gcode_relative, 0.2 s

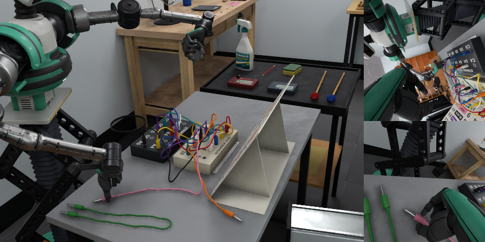R 270 -311 819, -6 -2 -100, -36 93 0, 8, tips 15 30 124, 15 64 125, 6 43 74, -10 40 66, -21 39 60. L 562 202 1075, 26 -86 -43, 95 30 -1, 8, tips 15 -30 124, 15 -63 125, 6 -43 74, -10 -40 66, -22 -39 59. Base. Camera 580 -1249 1550, -6 89 -46, 100 3 -7

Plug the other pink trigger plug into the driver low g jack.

T1 G91 G1 X0.5 Y-0.2 Z-4.9 A0.0 B0.0 C0.0 S7.9
T2 G91 G1 X0.0 Y0.0 Z0.0 A0.0 B0.0 C0.0 S8.5
